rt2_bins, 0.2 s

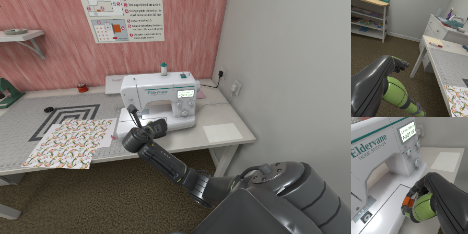R 531 -236 134, 76 -14 -64, -19 -98 0, 9, tips 16 30 124, 15 63 125, 7 45 63, -11 43 56, -22 42 51. L 493 363 164, 77 -14 -62, -18 -98 -1, 96, tips 15 12 123, 21 -106 124, 4 -106 125, -13 -107 122, -28 -104 102. Base. Head -35 42. Camera 90 -48 596, 61 -43 -66, -58 -82 0

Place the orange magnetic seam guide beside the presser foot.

0 151 151 122 128 128 125 255 128 128 128 128 128 128 128 128 128 128 128 128 128 128 128 128 128 128 128 128 128 0 128 128 128 128 128 128 128 128 128 128 128 128 128 128 128 128 128 128 128 128
